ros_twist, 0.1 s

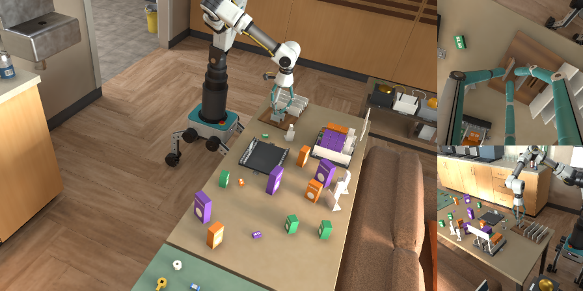R 508 -452 871, 0 0 -100, 10 99 0, 19, tips 0 -16 199, 14 8 199, -14 8 199. Base. Camera 783 -1876 1781, -28 73 -63, 90 42 8

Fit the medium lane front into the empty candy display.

twist: {linear: {x: 0.003, y: -0.010, z: -0.062}, angular: {x: 0.00, y: 0.00, z: 0.00}}
gripper: {position: 0.019}
thumb: {thumb_x: 0.000, thumb_y: 0.000, thumb_z: 0.000}
index: {index_x: 0.000, index_y: 0.000, index_z: 0.000}
middle: {middle_x: 0.000, middle_y: 0.000, middle_z: 0.000}
cmd_vel: {linear: {x: 0.000, y: 0.000}, angular: {z: 0.00}}
